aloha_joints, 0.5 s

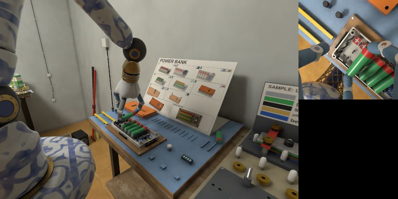R joints -55 20 -47 126 47 51 49, 390 169 943, -6 33 -94, 28 -90 -34, 71, tips 0 -43 145, 38 21 145, -38 21 145. Torso joints 530. Base. Camera 197 -349 1184, 48 81 -33, 86 -51 -1
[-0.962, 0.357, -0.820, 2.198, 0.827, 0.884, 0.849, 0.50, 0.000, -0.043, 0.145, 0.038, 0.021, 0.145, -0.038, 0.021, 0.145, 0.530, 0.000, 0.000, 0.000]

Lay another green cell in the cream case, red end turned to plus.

[-0.935, 0.397, -0.787, 2.232, 0.928, 0.866, 0.875, 0.40, 0.000, -0.043, 0.145, 0.027, 0.019, 0.143, -0.027, 0.020, 0.143, 0.530, 0.000, 0.000, 0.000]
